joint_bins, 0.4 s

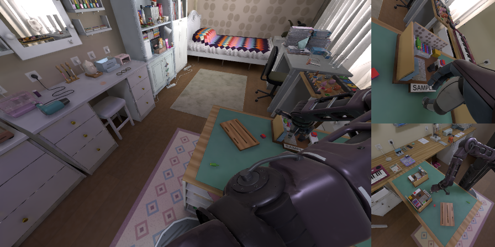R joints 37 121 -91 94 66 -42 97, 91 -680 139, -13 3 -99, -14 -99 -1, 22, tips 13 23 103, 19 58 105, 5 58 104, -9 34 55, -18 33 50. Torso joints 666. Base. Head -38 46. Camera 112 -53 602, 55 -43 -72, -62 -79 0

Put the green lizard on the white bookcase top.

137 141 114 156 81 159 125 93 128 128 128 128 128 128 128 128 128 128 128 128 128 128 127 128 128 128 128 128 128
